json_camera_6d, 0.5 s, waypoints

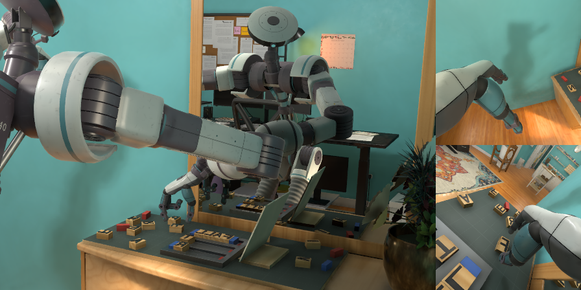R -143 253 1890, -3 98 18, -98 -6 20, 39, tips 21 17 153, 22 99 155, 8 54 92. L -601 -184 1879, -3 98 17, -25 16 -95, 119, tips 22 14 152, 30 -130 154, 6 -130 154. Camera 649, 3 -98 -17
{"right": {"position": [-0.143, 0.253, 1.890], "rotation": [-0.209, 0.166, -0.964, -0.978, -0.063, 0.201], "gripper": 0.039, "thumb": [0.021, 0.017, 0.153], "index": [0.022, 0.099, 0.155], "middle": [0.008, 0.054, 0.092]}, "left": {"position": [-0.601, -0.184, 1.879], "rotation": [0.967, 0.070, -0.245, -0.253, 0.159, -0.954], "gripper": 0.119, "thumb": [0.022, 0.014, 0.152], "index": [0.030, -0.130, 0.154], "middle": [0.006, -0.130, 0.154]}}

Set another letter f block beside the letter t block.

{"right": {"position": [-0.144, 0.275, 1.893], "rotation": [-0.209, 0.166, -0.964, -0.978, -0.063, 0.201], "gripper": 0.029, "thumb": [0.021, 0.025, 0.153], "index": [0.022, 0.092, 0.155], "middle": [0.008, 0.054, 0.093]}, "left": {"position": [-0.601, -0.184, 1.879], "rotation": [0.967, 0.071, -0.246, -0.255, 0.159, -0.954], "gripper": 0.119, "thumb": [0.022, 0.014, 0.152], "index": [0.030, -0.130, 0.154], "middle": [0.006, -0.130, 0.154]}}
